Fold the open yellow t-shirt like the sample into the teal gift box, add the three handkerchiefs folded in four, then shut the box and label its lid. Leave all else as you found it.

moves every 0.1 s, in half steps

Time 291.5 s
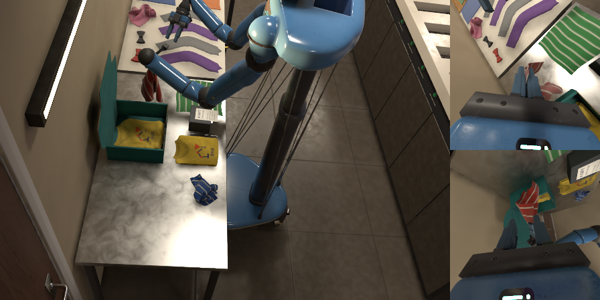C551 R475837681468567433590500457035e557825678 L463845645516571569560548436007e523822571

R497496492500496500500 L502490500505484467500
R497494492500496500500 L502490500505484467500
R496496490500496500500 L502492500505484467500
R496496490500496500500 L502492502505484467500
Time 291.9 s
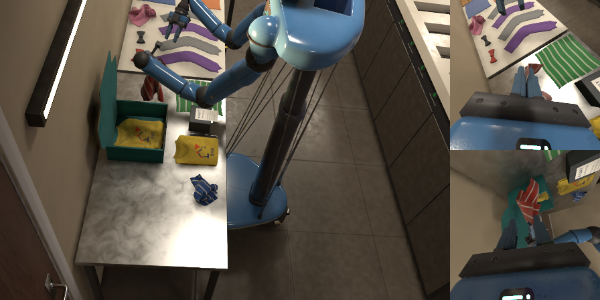C551 R474836679470567432592500460035e555824678 L463843645524563574578532446007e521821570

R496496490500494500500 L502492502505482467500
R496496490 L500490502505482469500
R496496490500496500500 L500490500505484469500
R496496490500496500500 L500490500505484469500
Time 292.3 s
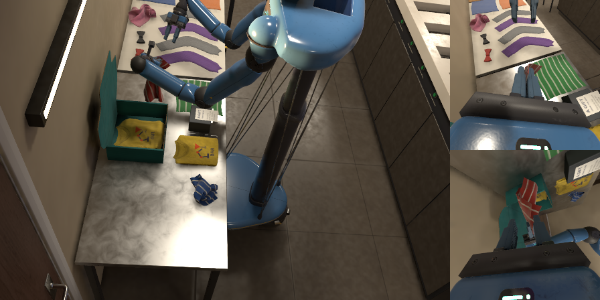C551 R473836677473567431593500463035e554824678 L463841645529553579590513458007e520821569

R497496492500496500500 L500494500504486473500
R499498494 L500496502503490481500
L500496502
hold
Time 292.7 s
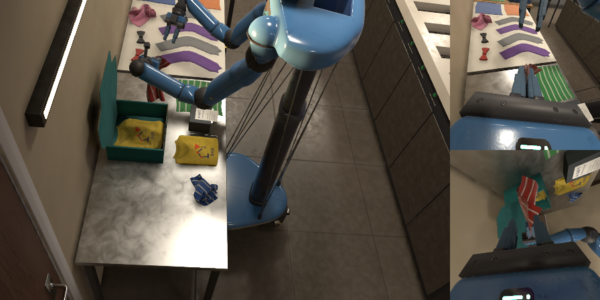C551 R473835675474567431594500465035e553823678 L463840645530547583594501466007e520821568

R500498500 L502500500500500498500
hold
hold
hold
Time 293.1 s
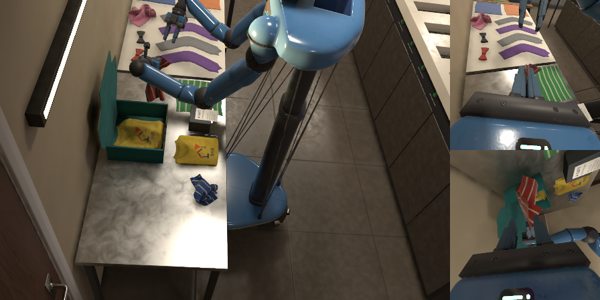C551 R473835675474567431594500465035e553823678 L463840645530547583594500466007e520821568

L500498500
hold
hold
hold
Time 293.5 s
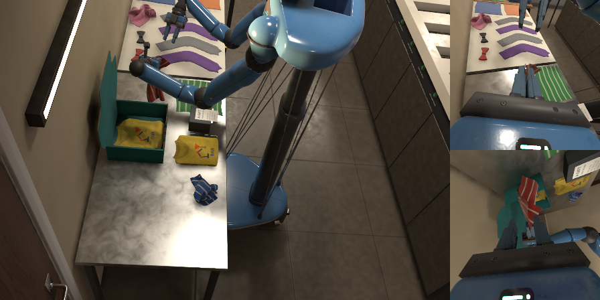C551 R473835675474567431594500465035e553823678 L463840645530547583594500466007e519821568

hold
hold
hold
hold
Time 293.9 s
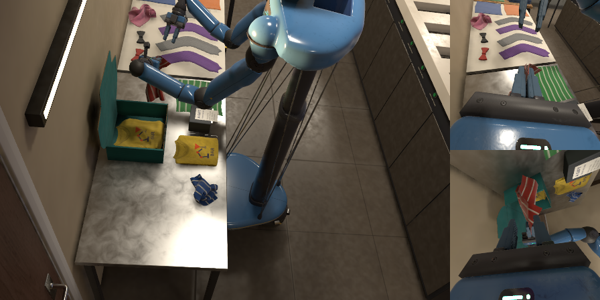C551 R473835675474567431594500465035e553823678 L463840645530547583594500466007e519821568

hold
hold
hold
hold
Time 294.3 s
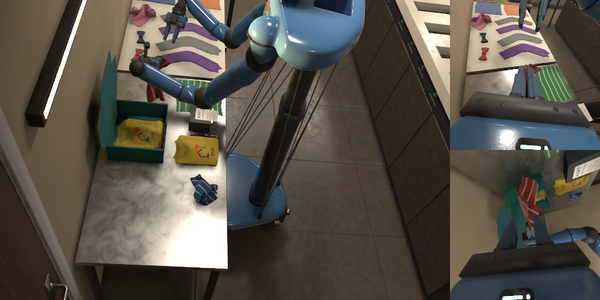C551 R473835675474567431594500465035e553823678 L463840645530547583594500466007e519821568

hold
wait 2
R500500498500498500525
R499500492
R498500484
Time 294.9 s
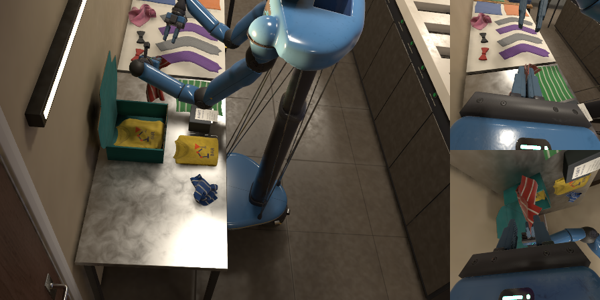C551 R473835675475567430594500466035e552823678 L463840645530547583594500466007e519821568

R496500474
R493500467502502500500
R492500465
R492502465502500500500
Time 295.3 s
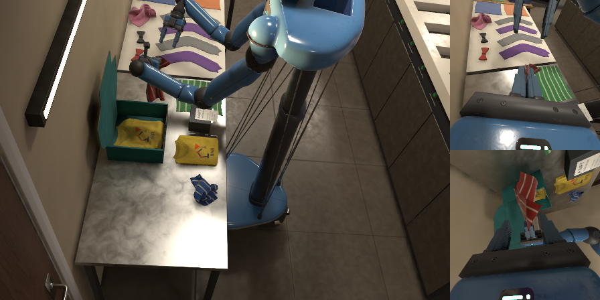C551 R471835668474568431594500465060e553824675 L463840645530547583594500466007e519821568

R493504467
R491504469502500500500
R491504469
R491504471502500500500
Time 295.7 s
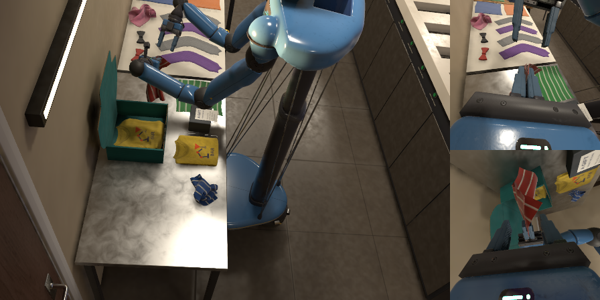C551 R469836661475569432594500465060e553825672 L463840645530547583594500466007e519821568

R491504471
R492504473
R494508475
R492514475
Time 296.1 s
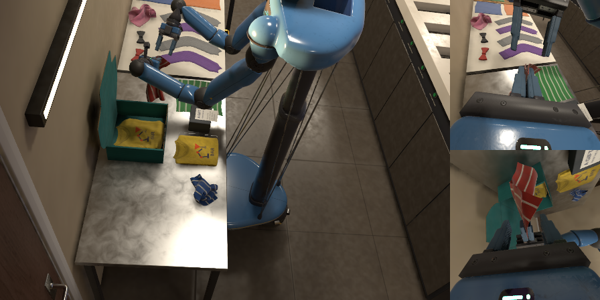C551 R468838655475569433594500466060e553825669 L463840645530547583594500466007e519821568

R492518475
R492522477
R493526479
R493528479
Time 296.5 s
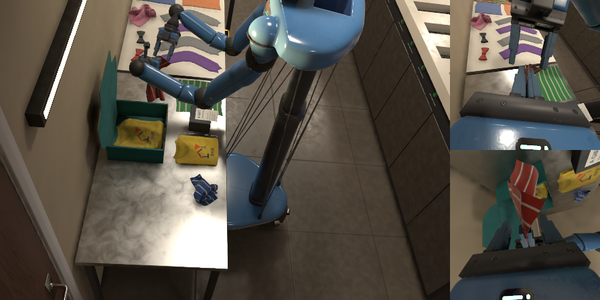C551 R466843650475569432594500466060e553826667 L463840645530547583594500466007e519821568

R494524485
R496516490
R499508494
hold
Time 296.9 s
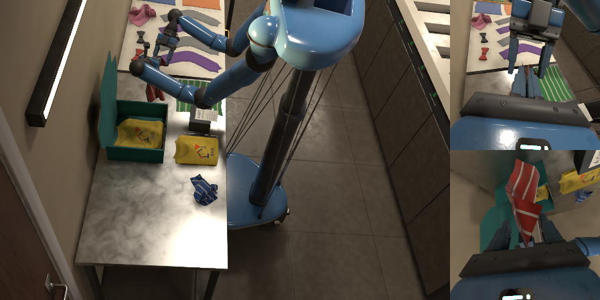C551 R465847647475569432594500466060e554826666 L463840645530547583594500466007e519821568

hold
hold
hold
hold
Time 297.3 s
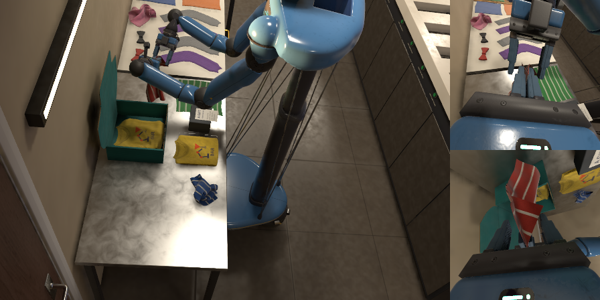C551 R465847647475569432594501465060e554826666 L463840645530547583594500466007e519821568

hold
hold
R500498500500500500491
hold
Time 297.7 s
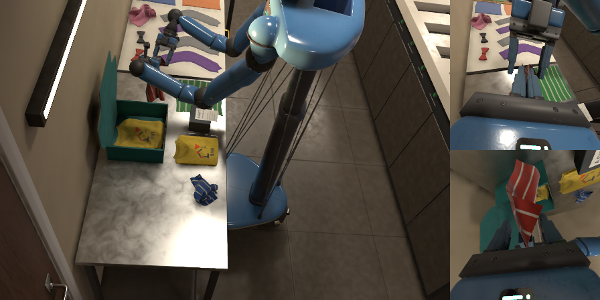C551 R465847647475569432594501465059e554826666 L463840645530547583594500466007e519821568

hold
R500500500500500500491
hold
R500500500500500500491
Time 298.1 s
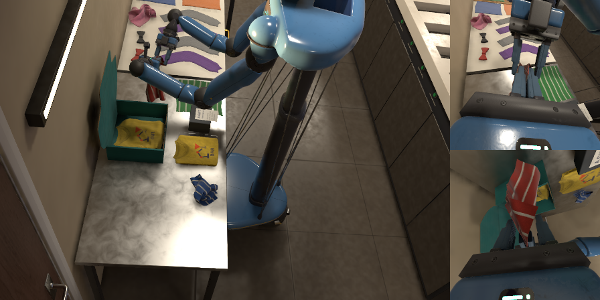C551 R465847647475569432594500465037e554826666 L463840645530547583594500466007e519821568

hold
R502498500500500500491
hold
R500500500500500500491
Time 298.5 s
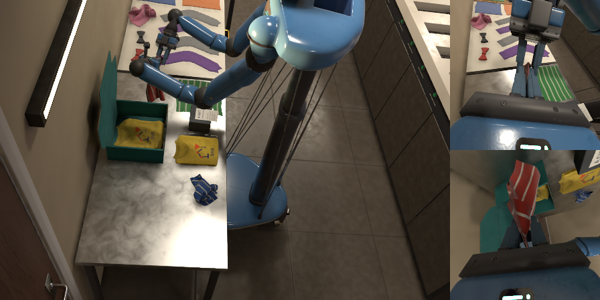C551 R465847647475569432594500465019e554826666 L463840645530547583594500466007e519821568

hold
R500500500500500500493
hold
R502498500500500500497
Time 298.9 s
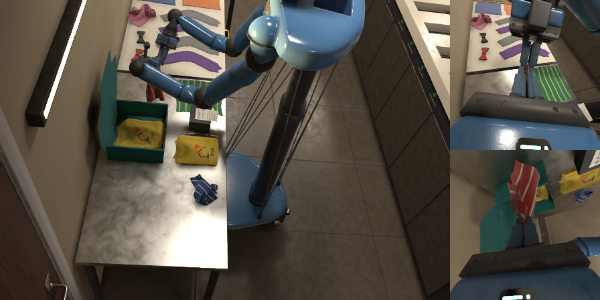C551 R465847647475569432594500465006e554826666 L463840645530547583594500466007e519821568

hold
R500500500
hold
R500500500500500500497
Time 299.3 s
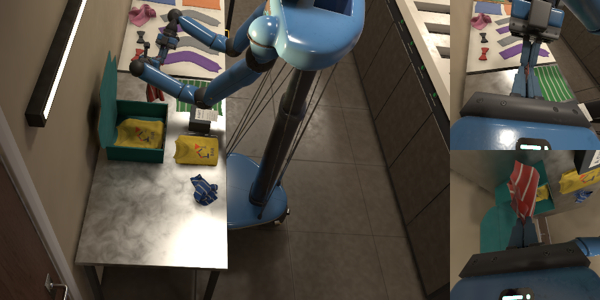C551 R465847647475569432594500465006e554826666 L463840645530547583594500466007e519821568

hold
hold
hold
hold
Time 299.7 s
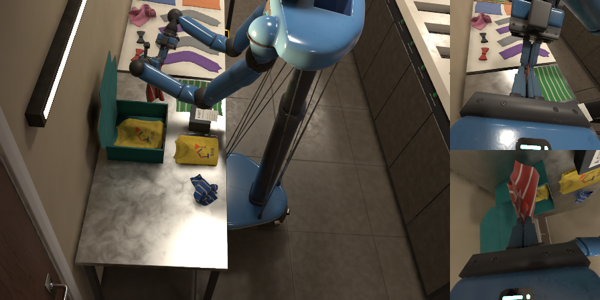C551 R465847647475569432594500465006e554826666 L463840645530547583594500466007e519821568

hold
hold
hold
hold
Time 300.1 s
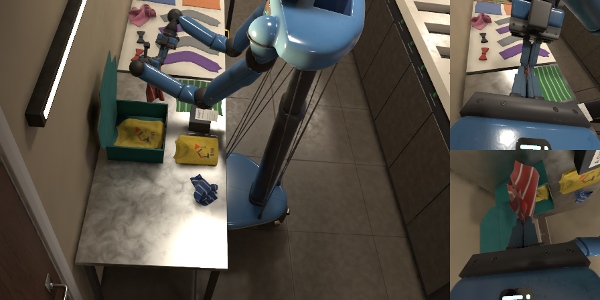C551 R465847647475569432594500465006e554826666 L463840645530547583594500466007e519821568

hold
hold
hold
hold
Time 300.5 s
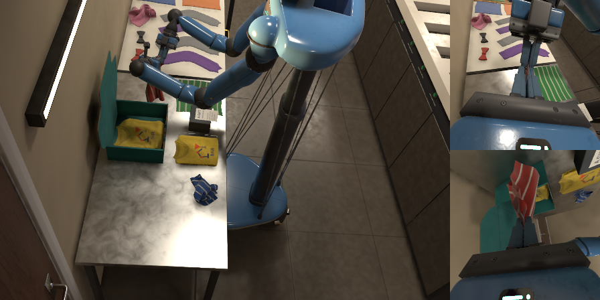C551 R465847647475569432594500465006e554826666 L463840645530547583594500466007e519821568

hold
hold
hold
hold
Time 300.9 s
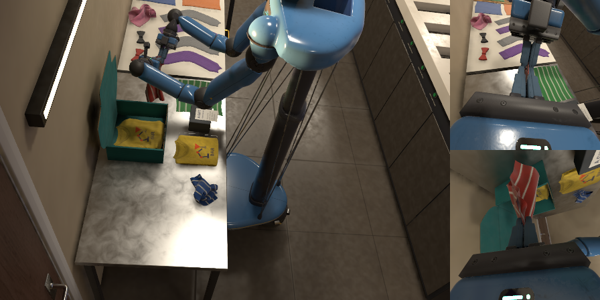C551 R465847647475569432594500465006e554826666 L463840645530547583594500466007e519821568

hold
hold
hold
hold
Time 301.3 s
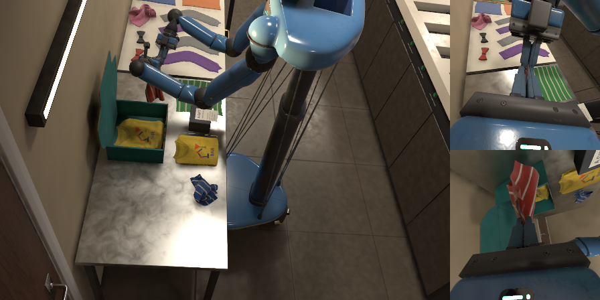C551 R465847647475569432594500465006e554826666 L463840645530547583594500466007e519821568

hold
hold
hold
hold
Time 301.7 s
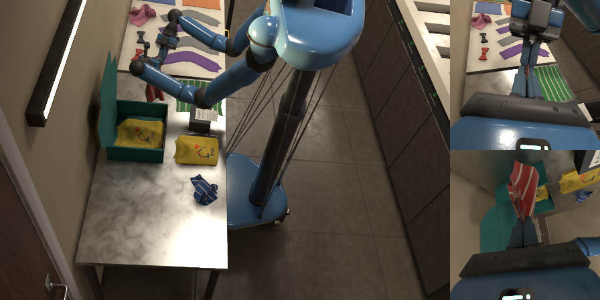C551 R465847647475569432594500465006e554826666 L463840645530547583594500466007e519821568

hold
hold
hold
hold
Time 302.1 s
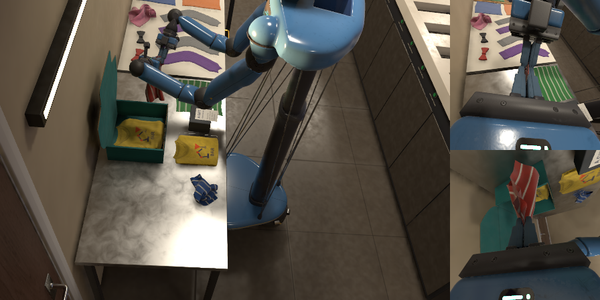C551 R465847647475569432594500465006e554826666 L463840645530547583594500466007e519821568

hold
hold
hold
hold
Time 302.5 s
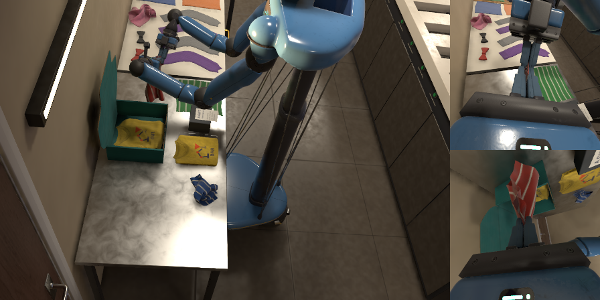C551 R465847647475569432594500465006e554826666 L463840645530547583594500466007e519821568

hold
hold
hold
hold
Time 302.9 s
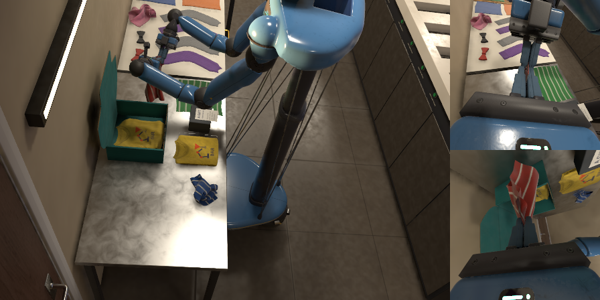C551 R465847647475569432594500465006e554826666 L463840645530547583594500466007e519821568

hold
hold
hold
hold
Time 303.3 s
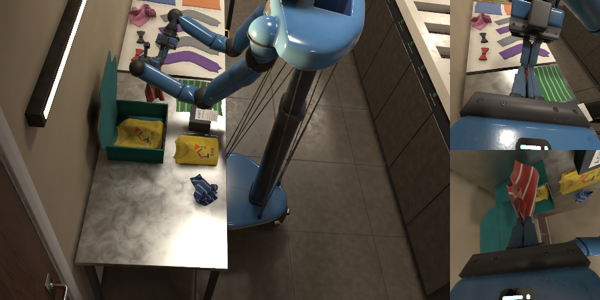C551 R465847647475569432594500465006e554826666 L463840645530547583594500466007e519821568

hold
hold
hold
hold
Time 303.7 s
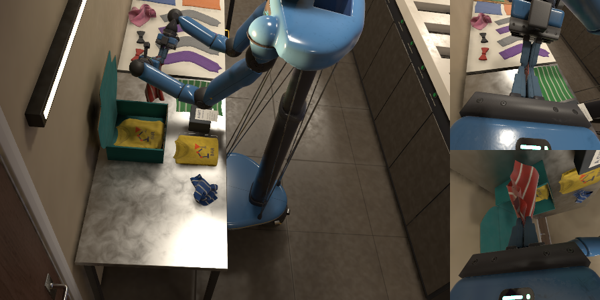C551 R465847647475569432594500465006e554826666 L463840645530547583594500466007e519821568

hold
hold
hold
hold
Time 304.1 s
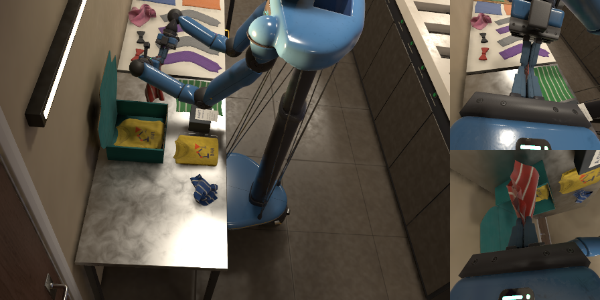C551 R465847647475569432594500465006e554826666 L463840645530547583594500466007e519821568

hold
hold
hold
hold
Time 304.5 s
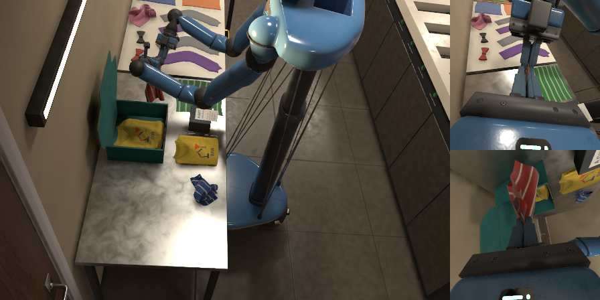C551 R465847647475569432594500465006e554826666 L463840645530547583594500466007e519821568

hold
hold
hold
hold
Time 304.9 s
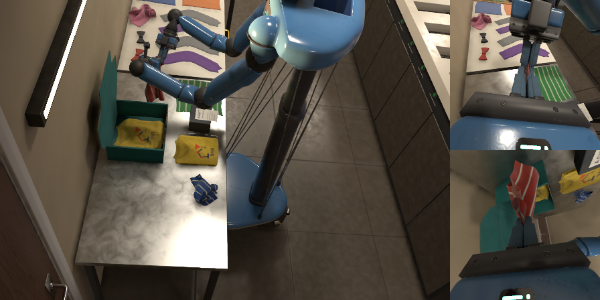C551 R465847647475569432594500465006e554826666 L463840645530547583594500466007e519821568

hold
hold
hold
hold
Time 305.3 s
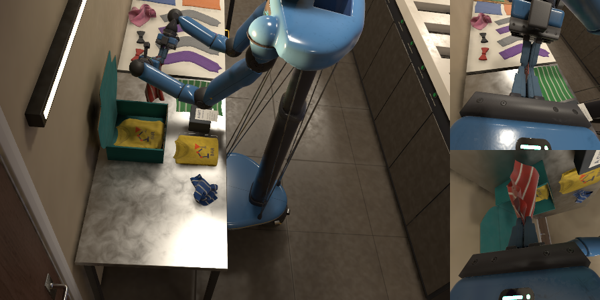C551 R465847647475569432594500465006e554826666 L463840645530547583594500466007e519821568

hold
hold
hold
hold
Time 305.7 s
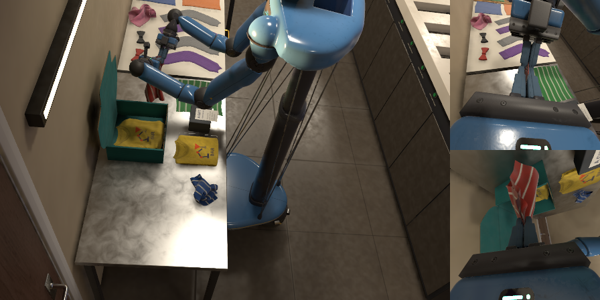C551 R465847647475569432594500465006e554826666 L463840645530547583594500466007e519821568

hold
hold
hold
hold
